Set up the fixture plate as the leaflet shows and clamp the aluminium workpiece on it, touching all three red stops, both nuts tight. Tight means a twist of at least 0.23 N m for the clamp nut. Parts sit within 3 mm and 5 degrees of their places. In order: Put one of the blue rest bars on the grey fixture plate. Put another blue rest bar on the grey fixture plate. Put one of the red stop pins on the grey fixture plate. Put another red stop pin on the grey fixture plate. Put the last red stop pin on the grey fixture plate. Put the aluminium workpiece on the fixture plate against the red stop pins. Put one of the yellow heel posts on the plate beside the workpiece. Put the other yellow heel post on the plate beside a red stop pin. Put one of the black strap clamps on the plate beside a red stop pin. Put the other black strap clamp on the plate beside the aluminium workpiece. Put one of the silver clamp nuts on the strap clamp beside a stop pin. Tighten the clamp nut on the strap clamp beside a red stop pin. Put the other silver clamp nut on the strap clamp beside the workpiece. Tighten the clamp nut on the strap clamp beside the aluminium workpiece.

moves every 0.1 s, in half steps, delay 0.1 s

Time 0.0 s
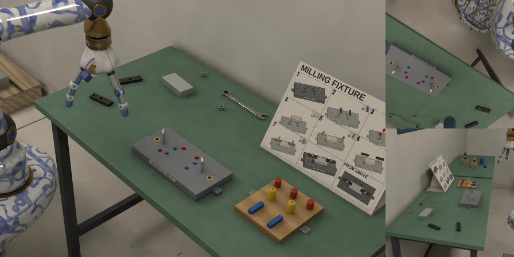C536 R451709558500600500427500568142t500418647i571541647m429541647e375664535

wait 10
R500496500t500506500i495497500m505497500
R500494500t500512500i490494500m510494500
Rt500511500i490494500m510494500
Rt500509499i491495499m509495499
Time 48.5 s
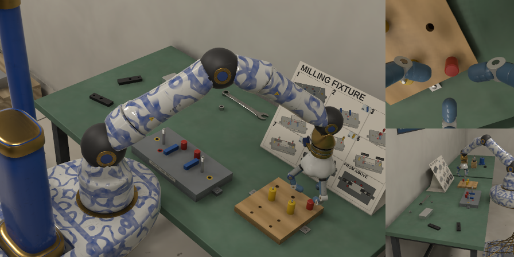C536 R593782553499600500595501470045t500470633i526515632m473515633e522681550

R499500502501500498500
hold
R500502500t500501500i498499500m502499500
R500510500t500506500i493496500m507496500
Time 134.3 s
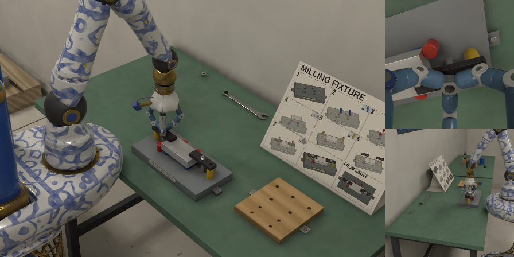C536 R488778619500600500526500597012t500486632i513507632m488507631e450650591

R500500500500610500500
R498500499500610500500
R500498500499610502500
R500498500499610502500
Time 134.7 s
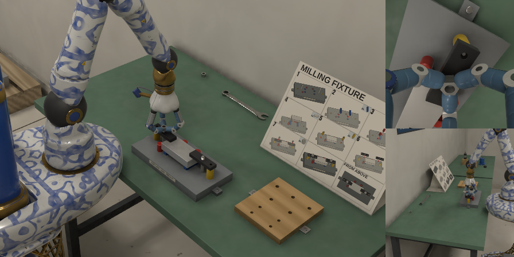C536 R488779619499600500593501537012t500486632i512507631m488507631e448650593

R500498500500612500500
R500500500500612500500
R499500502498610499500
R499498502498610499500
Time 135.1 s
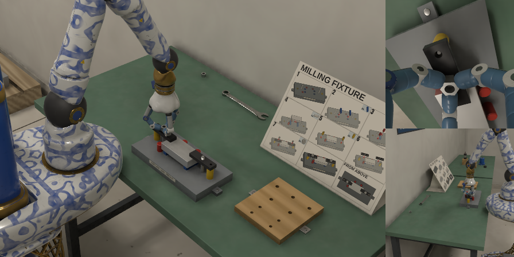C536 R488779619500600500590500456012t500486631i512507631m488507631e446650597

R500498500500608500500
R500498500500610500500
R500498500500610500500
R500500500498610499500
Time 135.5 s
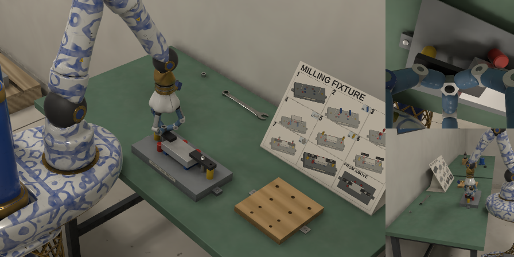C536 R488779619500600500528500404012t500486632i512507631m488507631e444650599

R500500500498610499500e492502510
R500498500500608500500
R500498500500602500500
R500500500498564499500
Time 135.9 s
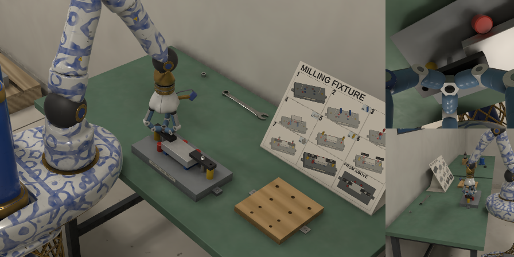C536 R488779619500600500454500411012t500486631i512507631m488507631e442651602

R500498500500522500500
R500498500500504500500
hold
hold
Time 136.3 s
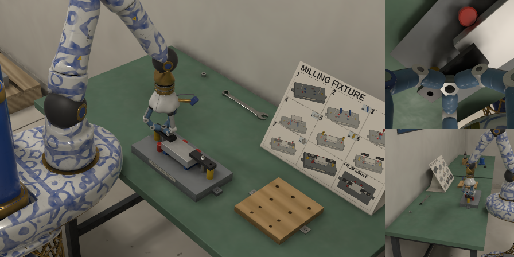C536 R488779619500600500451500413012t500486631i512507631m488507631e442651603

R500498500500494500500t500504498i495497497m506496497
R500498500500488500500t500501499i498499499m502499499
R500498500500472500500t500499500i501500500m499500500
R500500500500452500500t500499500i501500500m499501500
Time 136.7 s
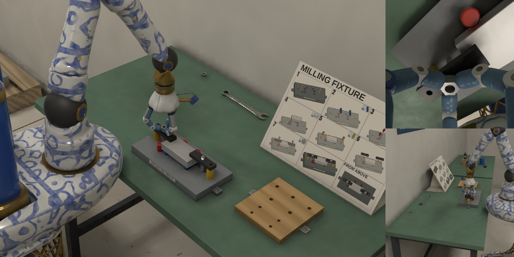C536 R488779619500600500461500408014t500485632i513508632m487507632e442651602

R500500500500424500500t500498500i502501500m499501500
R500500500500398500500t500497500i502501500m498502500
R500500500500388500500t500496499i503501499m498502499
R500500500502386501500m498502499
